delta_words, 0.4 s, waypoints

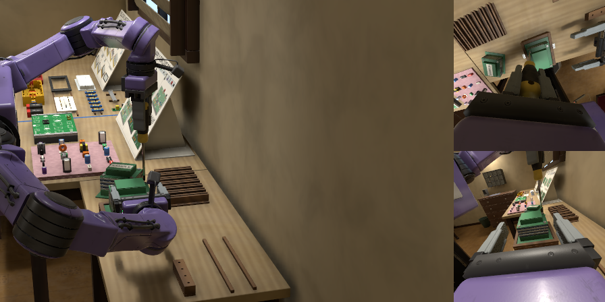R -194 669 1529, -27 0 96, 96 0 27, 94. L -195 552 1678, -1 100 0, -24 0 -97, 31. Base. Camera 1591, 1 35 94, 100 -2 0

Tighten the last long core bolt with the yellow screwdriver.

R right 0 L left 1 up 1 near 1 ccw 60 close 31 B500500500
